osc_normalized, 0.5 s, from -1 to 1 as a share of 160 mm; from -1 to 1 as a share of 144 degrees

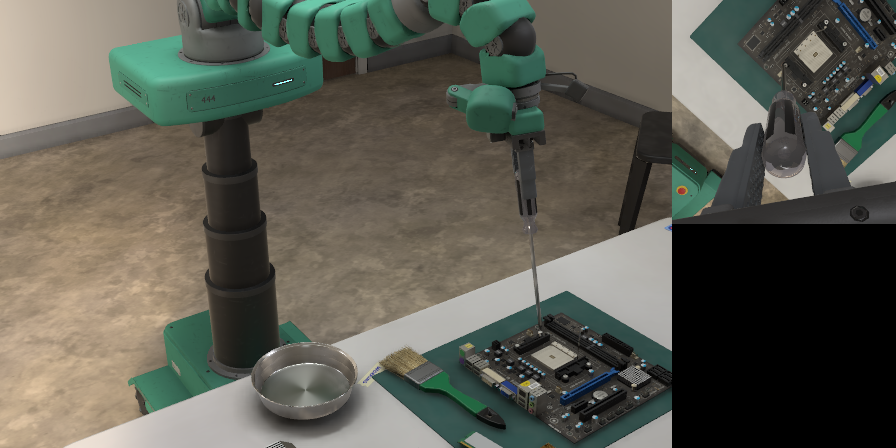R 829 101 246, 19 3 -98, 87 -47 16, 27. Camera 1759 -756 846, -77 44 -46, 52 85 -4

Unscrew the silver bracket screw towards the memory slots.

[0.001, -0.002, -0.002, 0.000, 0.000, 0.000, 0.99]
